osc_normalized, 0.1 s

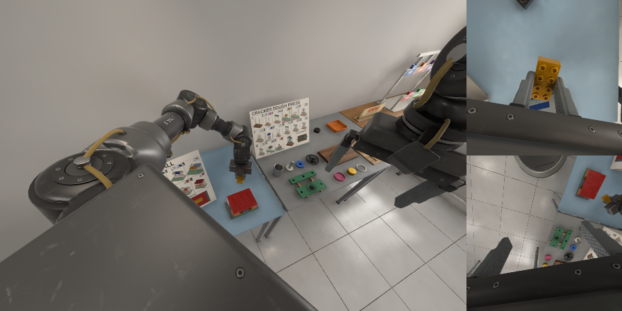R 383 -50 550, 0 0 -100, 0 100 0, 110. L 494 304 76, 1 0 -100, 48 -88 0, 30. Base. Camera 111 48 806, 50 40 -77, 62 -78 0

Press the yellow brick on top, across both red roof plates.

[0.000, 0.000, 0.000, 0.000, 0.000, 0.000, -1.00, -0.033, -0.026, 0.039, -0.004, -0.003, -0.107, 0.69, 0.000, 0.000, 0.000]
